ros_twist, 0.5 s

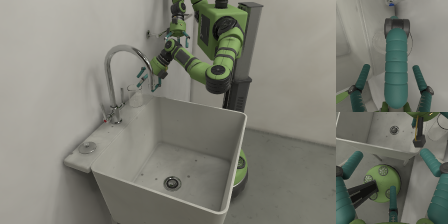R 289 89 1086, 14 67 -73, 96 10 27, 102. L 481 214 970, 65 -2 -76, 76 -3 65, 102. Camera 498 1186 1465, -12 -82 -56, -99 15 -1

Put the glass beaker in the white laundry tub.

right_twist: {linear: {x: 0.000, y: 0.000, z: 0.000}, angular: {x: 0.00, y: 0.00, z: 0.00}}
right_gripper: {position: 0.102}
left_twist: {linear: {x: 0.015, y: -0.018, z: -0.064}, angular: {x: 0.00, y: 0.00, z: 0.00}}
left_gripper: {position: 0.102}
